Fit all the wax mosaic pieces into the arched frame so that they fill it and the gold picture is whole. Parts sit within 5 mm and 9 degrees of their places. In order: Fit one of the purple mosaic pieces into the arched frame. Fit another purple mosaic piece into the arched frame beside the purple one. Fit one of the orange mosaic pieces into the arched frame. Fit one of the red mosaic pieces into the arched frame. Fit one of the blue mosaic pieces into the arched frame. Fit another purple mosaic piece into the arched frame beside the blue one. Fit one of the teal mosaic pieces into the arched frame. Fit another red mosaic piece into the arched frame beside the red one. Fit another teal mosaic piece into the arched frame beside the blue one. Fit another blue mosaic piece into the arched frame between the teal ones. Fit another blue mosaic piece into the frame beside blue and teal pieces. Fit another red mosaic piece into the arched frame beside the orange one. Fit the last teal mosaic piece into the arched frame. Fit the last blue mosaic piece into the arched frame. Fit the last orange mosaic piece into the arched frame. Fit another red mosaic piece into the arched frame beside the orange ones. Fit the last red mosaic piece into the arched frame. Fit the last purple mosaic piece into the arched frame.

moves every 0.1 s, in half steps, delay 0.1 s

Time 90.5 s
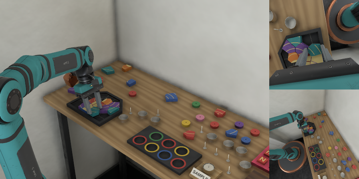C532 R453741590517597483429500430045

hold
hold
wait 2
R500480500
R502466499500500500494
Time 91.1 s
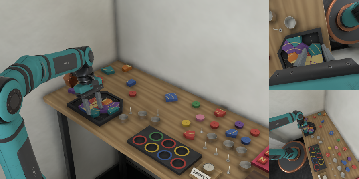C532 R453741590517597483429500430051

R512466496
R528478489500498500500
R562488480500494500500
R597486470502490499500
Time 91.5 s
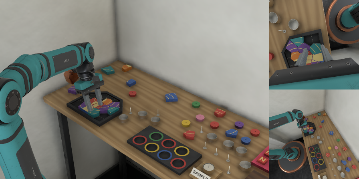C532 R454737590517597483429500430045

R628480460502488499500
R646476455502486499500
R655482455501484502500
R659488453501484502500
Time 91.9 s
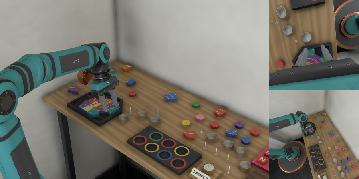C532 R472734584517597485434500425045

R660496452501484502500
R660496452503484501500
R659498453504484503500
R659498453504484503500
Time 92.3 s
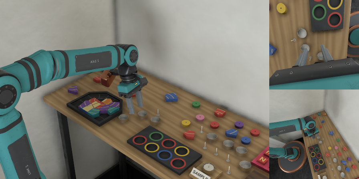C532 R499733577516598488441500420045

R659506453505486504500
R660510452503486505500
R661506454504486507500
R660500452504484507500
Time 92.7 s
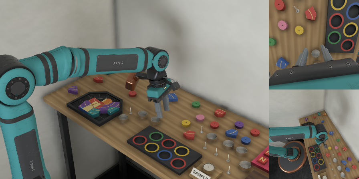C532 R525734570514599492448500415045

R659492453504484507500
R659490453505484509500
R659492453505484509500
R658496455506486511500
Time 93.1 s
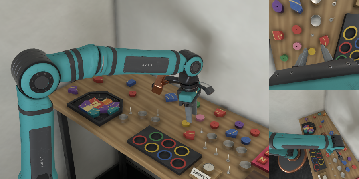C532 R551734562509599495456500410045

R647498457506486511500
R634502462503488510500
R602516470502490508500
R566528480
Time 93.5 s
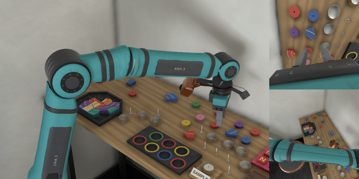C532 R577733555502600500463500407045

R533526489501496502500
R512514496
hold
hold
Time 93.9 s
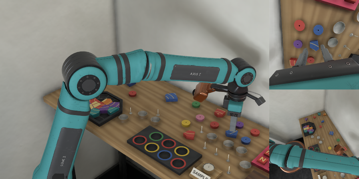C532 R586738552500600500467500406045

hold
hold
hold
R496496502
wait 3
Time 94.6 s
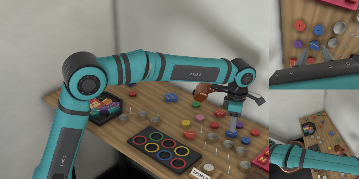C532 R586738553500600500467500406045

R496516500500508500500
R494534501500514500500
R494540501
R496532500
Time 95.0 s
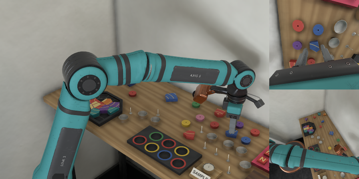C532 R585741553500600500462500407045

hold
hold
R498498501
R498498501500500500479
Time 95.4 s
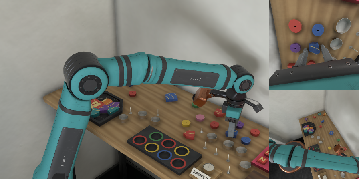C532 R585745553500600500461500408045

hold
hold
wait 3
R497476499
R496454500
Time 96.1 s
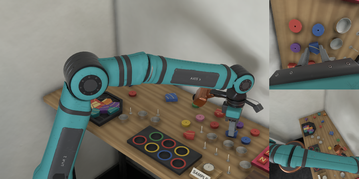C532 R585745553500600500461500408034

R486428496
R470420491499502498500
R438432481499506498500
R404452474500508500500
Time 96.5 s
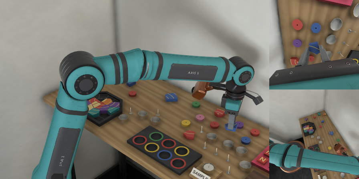C532 R583734552500600500460500408034

R372476474500510500500
R354490479500510500500
R343496492500512500500
R341498504500512500500
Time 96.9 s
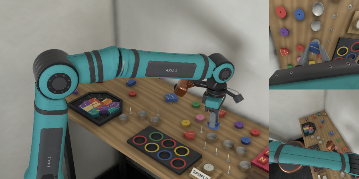C532 R563730548501600500455500411034

R343498517501512502500
R345498529501512502500
R346498540501512502500
R349496550501512502500
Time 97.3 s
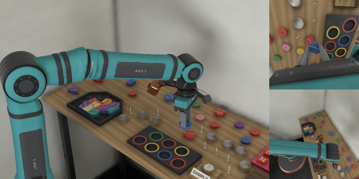C532 R537730551501600500449500414034

R352496558501512502500
R354496563501512502500
R357498568501514502500
R357498573503514501500
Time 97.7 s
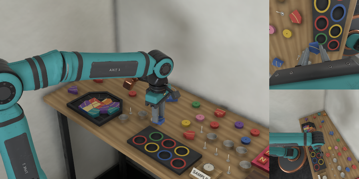C532 R513730560500600499443500418034

R359500576503512501500
R359502576503512501500
R362508577501512502500
R364514576501512502500
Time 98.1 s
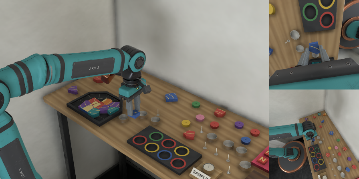C532 R490731572501600500437500422034

R369516573501510502500
R380516565503510501500
R406522549
R437524532501506502500
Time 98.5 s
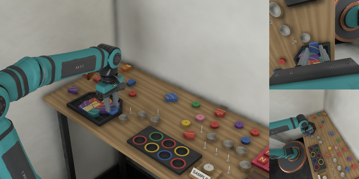C532 R469734584501600499432500427034

R467520515
R486510508501502502500
R495502503
hold
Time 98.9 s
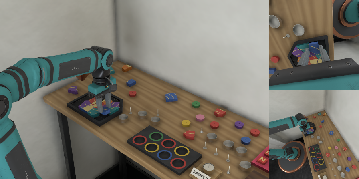C532 R463737587500600500431500428034

R500498500
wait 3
R501498497
hold
hold
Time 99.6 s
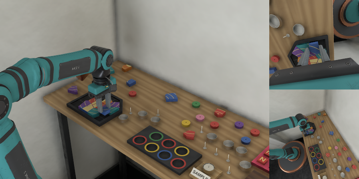C532 R463737587500600500431500428034

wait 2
R499508498
R499516498
R499518503
R498512505
